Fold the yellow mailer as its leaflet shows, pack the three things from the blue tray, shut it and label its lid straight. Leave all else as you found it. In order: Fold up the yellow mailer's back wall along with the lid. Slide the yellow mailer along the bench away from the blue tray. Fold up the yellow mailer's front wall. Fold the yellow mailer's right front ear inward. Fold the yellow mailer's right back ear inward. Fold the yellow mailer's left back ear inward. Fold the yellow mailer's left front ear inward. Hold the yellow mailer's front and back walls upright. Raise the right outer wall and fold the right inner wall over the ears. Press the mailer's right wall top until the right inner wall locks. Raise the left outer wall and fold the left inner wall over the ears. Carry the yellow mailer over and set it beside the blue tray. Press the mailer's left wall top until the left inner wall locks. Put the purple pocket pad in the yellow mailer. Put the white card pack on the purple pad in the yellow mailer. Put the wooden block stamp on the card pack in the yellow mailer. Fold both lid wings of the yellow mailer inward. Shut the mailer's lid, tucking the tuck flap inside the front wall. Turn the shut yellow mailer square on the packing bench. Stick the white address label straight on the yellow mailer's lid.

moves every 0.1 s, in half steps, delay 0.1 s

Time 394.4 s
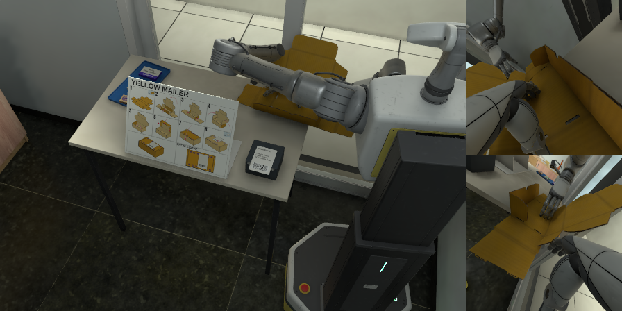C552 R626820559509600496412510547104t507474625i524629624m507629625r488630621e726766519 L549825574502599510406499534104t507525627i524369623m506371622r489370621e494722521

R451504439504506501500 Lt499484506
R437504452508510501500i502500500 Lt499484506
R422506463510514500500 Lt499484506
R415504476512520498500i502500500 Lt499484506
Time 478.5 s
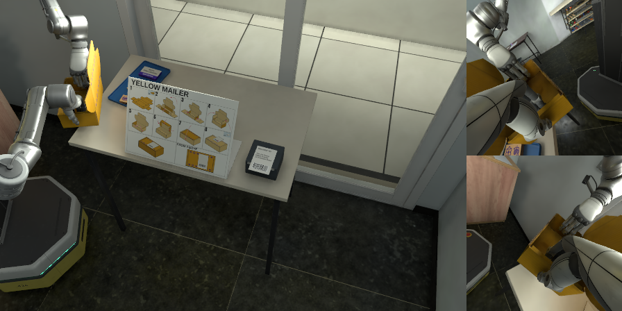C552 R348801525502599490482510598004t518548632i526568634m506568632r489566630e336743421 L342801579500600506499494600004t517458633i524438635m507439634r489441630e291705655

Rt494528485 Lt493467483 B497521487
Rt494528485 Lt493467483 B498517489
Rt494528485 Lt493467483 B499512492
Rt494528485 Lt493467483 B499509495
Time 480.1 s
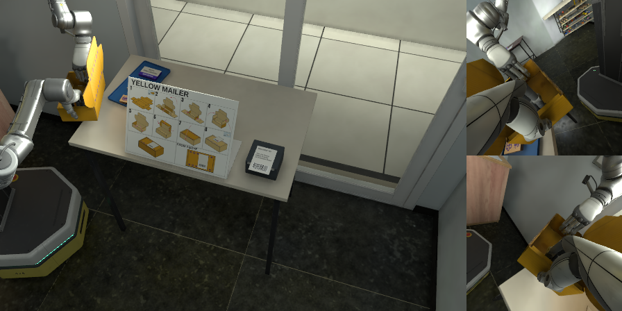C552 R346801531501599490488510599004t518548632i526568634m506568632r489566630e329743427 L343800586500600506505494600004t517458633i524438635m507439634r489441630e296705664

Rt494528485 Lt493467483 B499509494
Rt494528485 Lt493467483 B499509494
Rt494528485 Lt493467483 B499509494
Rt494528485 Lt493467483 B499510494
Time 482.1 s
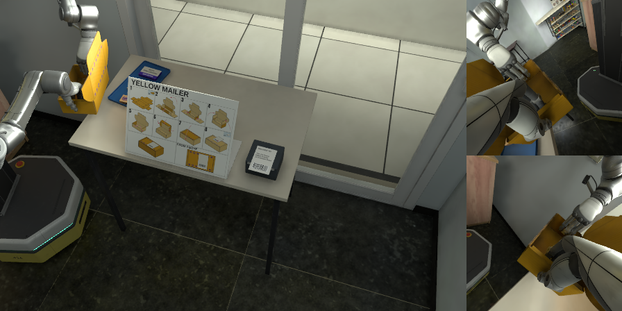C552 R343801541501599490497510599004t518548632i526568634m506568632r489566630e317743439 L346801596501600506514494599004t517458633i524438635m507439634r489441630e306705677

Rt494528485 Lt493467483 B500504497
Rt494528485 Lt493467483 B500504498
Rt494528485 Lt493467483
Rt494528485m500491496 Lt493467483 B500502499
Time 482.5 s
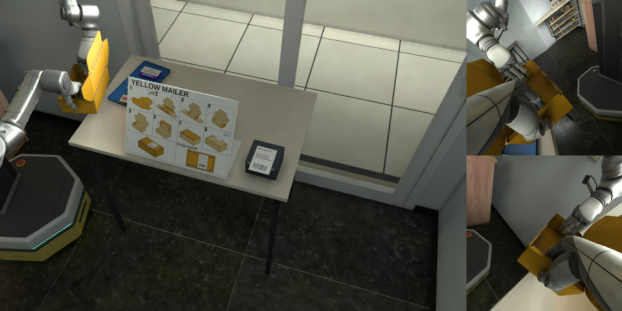C552 R343801542500599490498510599004t518548632i526568634m506568632r489566630e316743440 L346801597501600506515494599004t517458633i524438635m507439634r489441630e307705679

Rt494528485 Lt493467483
Rt494528485 Lt493467483
Rt494528485 Lt493467483
Rt494528485 Lt493467483
Rt494528485 Lt493467483
Rt494528485 Lt493467483
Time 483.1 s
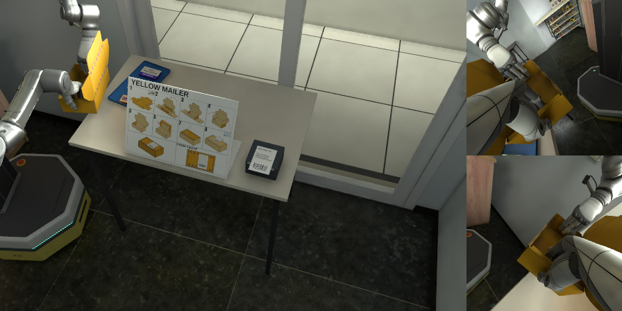C552 R343801542500599490498510599004t518548632i526568634m507568632r489566630e316743441 L346801597501600506515494599004t517458633i524438635m507439634r489441630e308705679

Rt494528485 Lt493467483
Rt494528485 Lt493467483
Rt494528485 Lt493467483
Rt494528485 Lt493467483
Rt494528485 Lt493467483
Rt494528485 Lt493467483i498521490
Rt494528485 Lt493467483
Rt494528485 Lt493467483i495519492
Rt494528485 Lt493467483i492514494m499506497
Rt494528485 Lt493466483i493517493
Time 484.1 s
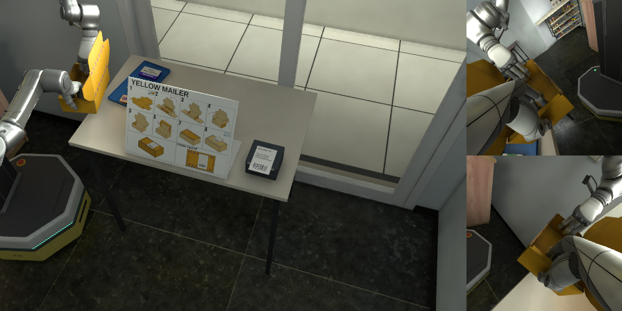C552 R343801543500599490498510599004t518548632i526568634m507568632r489566630e316743441 L346800597501600506514494599004t517458633i530438635m507439634r490441630e307705679

Rt495528485 Lt493466483i495522491m500509497
Rt495528485 L498498498t493466483i495521491
Rt495528485 Lt493467483
Rt495528485 Lt493466483
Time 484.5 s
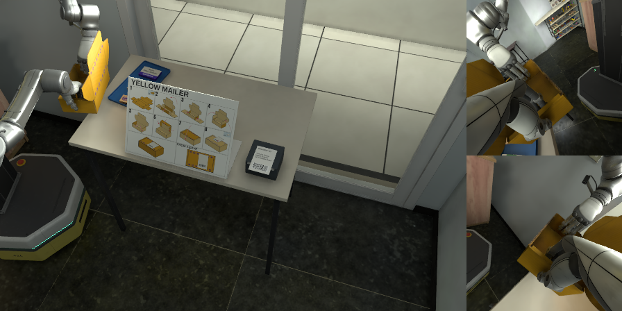C552 R343801542500599490498510599004t518548632i526568634m507568632r489566630e316743441 L346801597501600506515494599004t517458633i528438636m507439635r490441630e307705679

Rt495528485 Lt493466482i493519492m499508496
Rt495528485 L496498497500500500500t493465482
Rt495528485 Lt493466482i494520491
Rt495528485 Lt493466482i495522490
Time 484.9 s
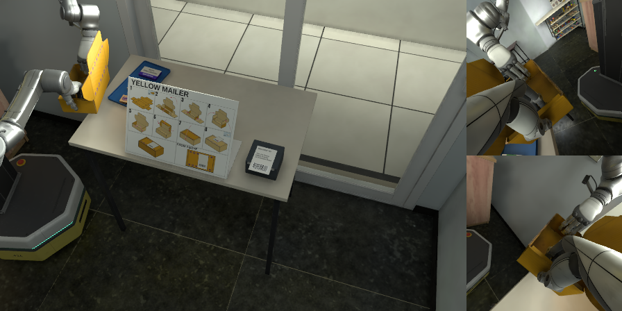C552 R343801542500599490498510599004t518548632i526568634m507567632r489566630e316743441 L346801597501600506514494599004t517458633i526438636m506439635r490441630e307705679

Rt495528485 Lt493466482
Rt495528485 Lt493466482
R502498482t495528485 L505496480502502498500t493466482i499524488
R508498457502502498500t495528485 L514496457t493466482i500525488
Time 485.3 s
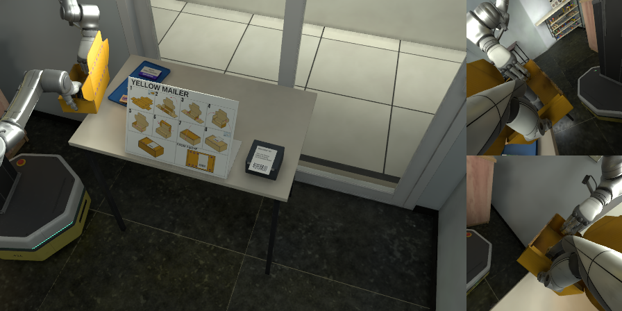C552 R343801542500599490498510599004t518548632i526568634m507567632r489566630e316743441 L346801597501600506515494599003t517458633i520438635m506439635r490441630e307705679

R515500431502504498500t495528485r500495498 L521494430504502499500t493466482i499523489
R519500414502504498500t495528485 L527494415504504499500t493465482i496520491
R494500511498500500500t504532482i496480493m499494499r500496499 L499500506502500500500t504465482i496524489m499511495r499504499
Rt503528483r500494498 Lt503470484r499506498
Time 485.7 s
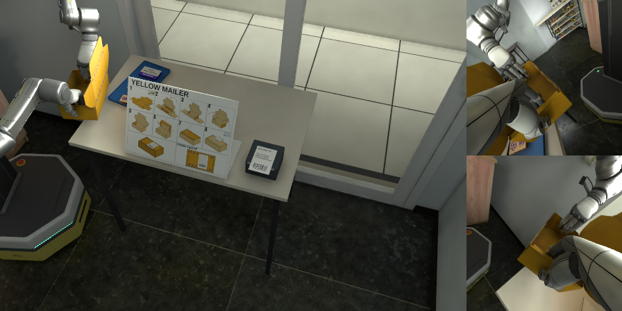C552 R346800531501600492500508600004t519553631i527573635m507573633r489573632e312740432 L348800588501600505515494599004t518452631i529431637m507433637r490436632e312707675

Rt504530482i496479493 Lt504468482i492525489m499513494
R496496503500500500500t504532480m500494498r500498500 Lt505464480i495521491m500509496
Rt504532480r500499500 Lt505464480
R498498502t504532480r500498500 L499498496t504464480m500510495 B499499500
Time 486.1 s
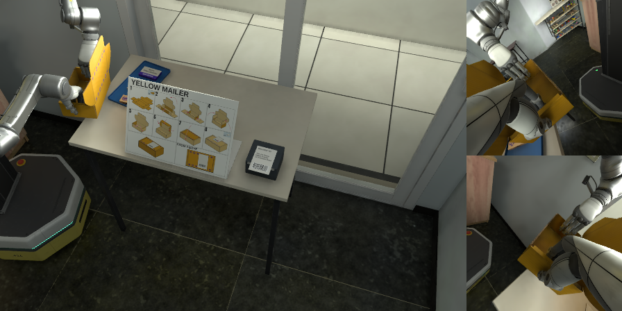C552 R344801536501600491499509600004t519551632i525571635m506570634r489569631e313742435 L348800591501600507515493599003t517457633i524436636m506437636r489439631e311706676

Rt504532480r500497499 Lt504464480 B497493496
Rt504532480 Lt504464480 B493486492
Rt504532480 Lt504464479 B492485491
Rt504532480 Lt504464479
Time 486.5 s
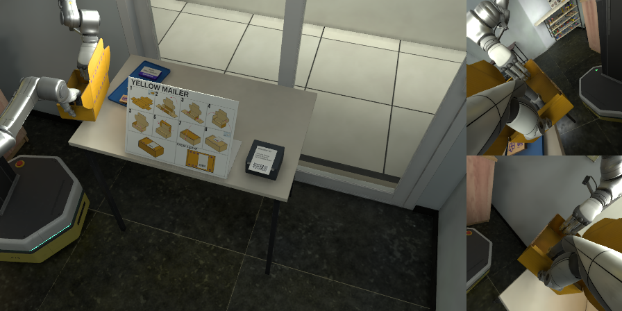C552 R343801531501600490501510600004t519551632i525571635m507570634r489569631e311742432 L347801587501600507517493598003t517457633i525436636m506438636r489439631e311707672

Rt504532480 Lt504464479
Rt504532480r499498500 Lt504464480
Rt504532480 Lt503464480i497520492r500503499
Rt504532480 Lt503464480
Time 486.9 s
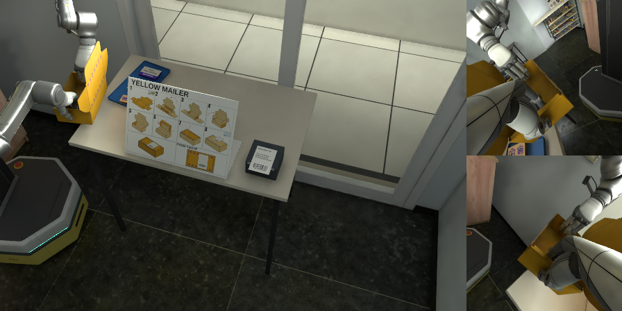C552 R342801529501600491501509600004t519551632i525571635m507570634r488569631e308742429 L347801584501600507517493598003t518457633i525436636m506437636r489439631e311707669

Rt504532480r500497499 Lt503463479
Rt504533480 Lt503463479
Rt503533480 Lt503463479
Rt503533480 Lt503463479
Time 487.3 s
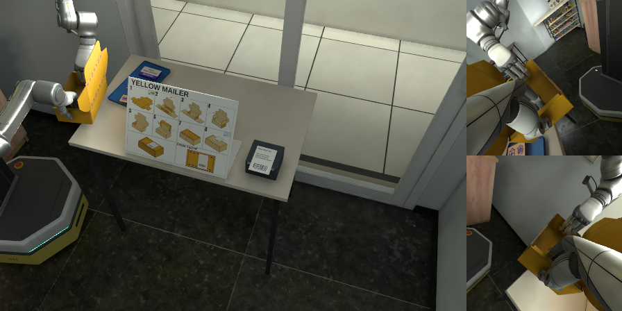C552 R341801529501600491501509600004t519551632i525571635m507570634r488569631e308742429 L346800584501600507517493598003t518456633i524436636m506437636r488439631e311706669

Rt503533479r500498500 Lt503463479m499510496
R498496498t503533479i498481493 L499498490t503463479
R503496472502498498500t503533479 L500496466500496498500t503463479
R512498447502496496500t503533479r500497499 L505492440502496496500t502463479
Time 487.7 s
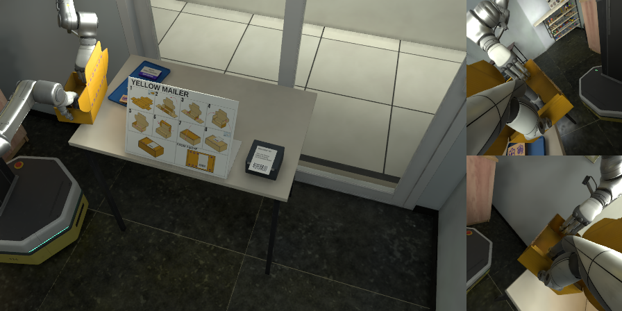C552 R342801528501600491501509600004t519551632i525571635m507570634r488569632e308742429 L347801583501600507517493598003t518457633i524436636m506437636r488439631e311707669

R520500428503496494500t503533479 L511492421503496494500t502463478i499520492m500509495
R529500419503494494500t503533479 L518492411503494492500t502463478
R539498420503494494500t503533479 L528492413503492492500t502463479i498518493
R548498427503496494500t503533479 L533492419501494494500t502464480i496516494m500509496
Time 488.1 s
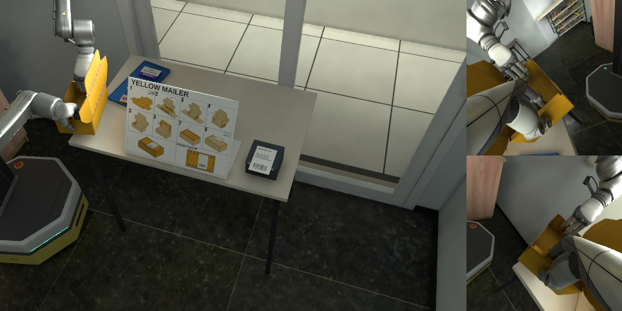C552 R347801512505600493497508600004t519551632i525571635m507570634r488569631e303736419 L351799568504599509513490599003t517457633i528437636m506438635r488439631e318711661

R549498439502496496500t503533479 L536494434501496494500t502464479
R541496454500496496500t503533479 L530494447501496494500t502464479
R523496476t503533479 L515496470t502462478r500503499
Rt503533479 L503496488500500498500t502463478
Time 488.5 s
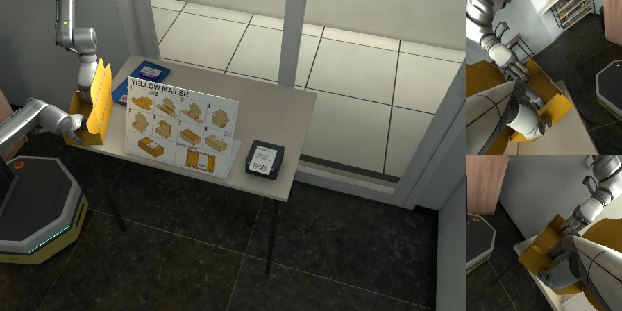C552 R357801500508600494495506600004t519551632i525571635m507570634r488569631e302731414 L358799555507599510509489599004t518456633i527436636m506437636r488439631e326716651

Rt503533479 Lt502463478m500509496
Rt503533479 Lt502463478
R499498506t503533479r500498500 L496500498t501463479
R500508504t502533479e506512505 L496510498t501463479e505506494
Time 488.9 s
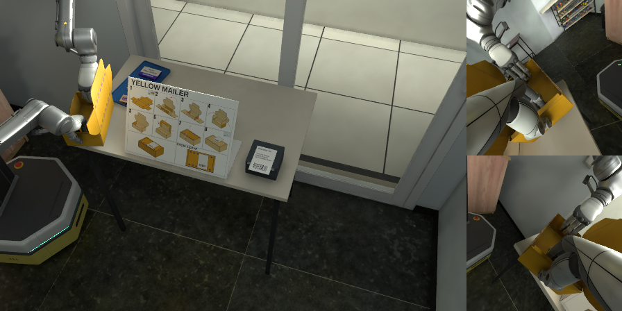C552 R357801500508599494495507600004t519551632i525571635m507570634r488569631e301730413 L359799555508599510509489599003t518456633i527436636m506437636r488439631e326716650

R500524504t502533479e506528505 L496526498t501463479e505524494
R498540504t502533479r500497499e504544504 L496540498t501463478e505540494
R497548506t502533479r500496499e503550506 L496548498t501462477e503550494
R497550506t502533479e503550506 L496550498t501462477e503550492
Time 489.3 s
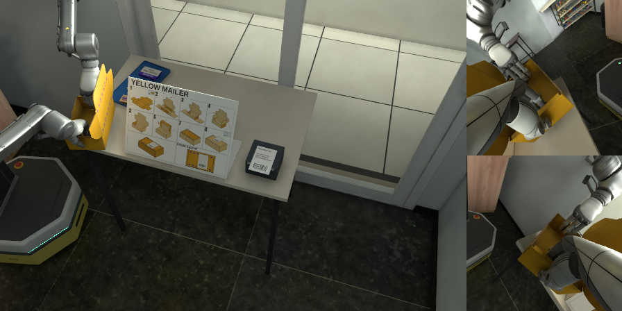C552 R357808499508599494495506600004t519551632i525571635m507570634r488569632e301736413 L358806555508599510509489599003t518456632i527436636m506437636r488439631e327721650

R500542504t502533479i498481494r500497499e503546506 L496544498t501463478e503546494
R498534504t502534479e504540504 L496534496t501463478e505538494
R498518504t502534479e506528503 L498518496t501463478e504526496
Rt502534479 Lt501463478m500508496
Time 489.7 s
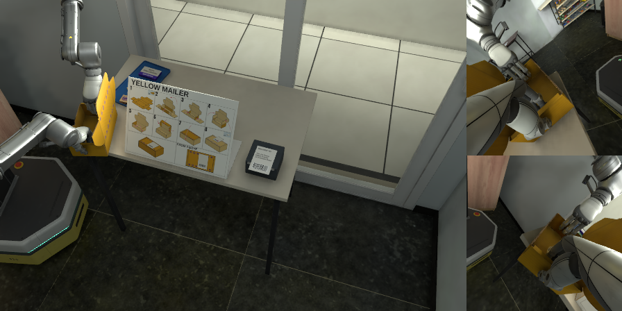C552 R357818500508599494495506600004t519551632i525571635m507570634r488569632e301745414 L358815555507599510509489599003t518456632i527436636m506437636r488439631e326730650

Rt502534479 Lt501463478r500503499
Rt502534479 Lt501463478
Rt502534479 Lt501463478
Rt502534479 Lt501463478
Rt502534478m499493498 Lt501463478e496520498
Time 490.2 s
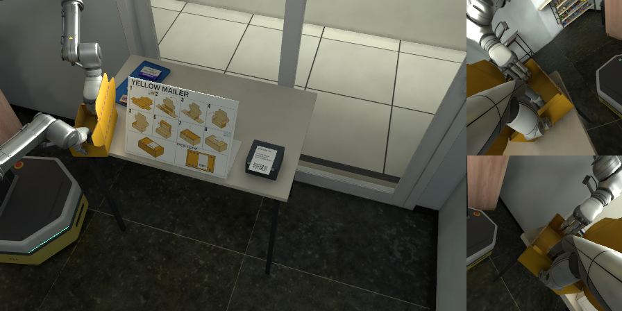C552 R357818499508599494495507600004t519551632i525571635m507570634r488569632e301747413 L359815555508599510509489599004t518456632i527436636m506437636r488438631e326732650

Rt502534478r500498500 Lt500462478e482556502
Rt502534478 Lt500462478e472578503
Rt502534478 Lt500463478e466588496
Rt502534478r500497499 Lt500463478e465588490
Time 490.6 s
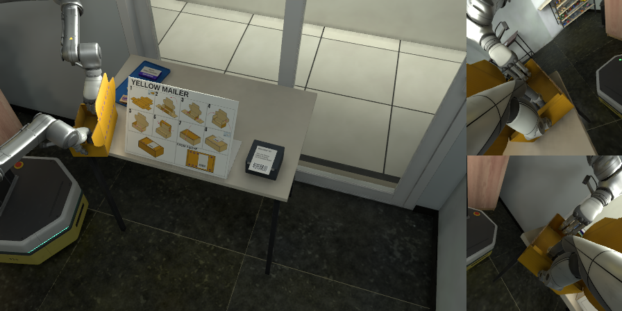C552 R357818499508599494495507600004t519551632i525571635m506570634r488570632e301747413 L359815555508599510509489599004t518456632i527436636m506437636r488438631e323741651

Rt501534478 Lt500462478e464588484
Rt501534478 Lt500462477m499508497e460590475
Rt501534478 Lt500463478e459590467
Rt501534478 Lt500463478e458588459
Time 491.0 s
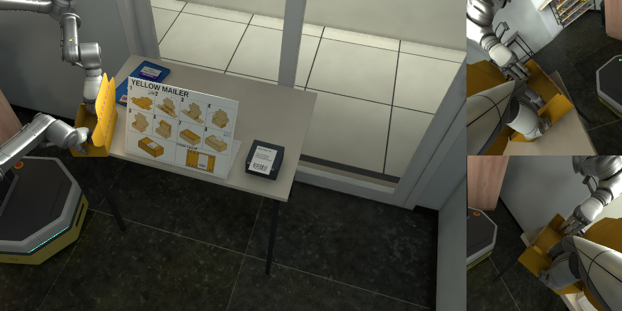C552 R357818499508599494495507600004t519551632i525571635m506570634r488569632e301747413 L359815555508599510509489599004t518456632i527436636m506437636r488438631e314760649

Rt501534478 L496500498t500462477e472562465
Rt501534478 Lt500462477e490526481
Rt501534478i498482494 Lt500462477
Rt501534478 Lt500462477
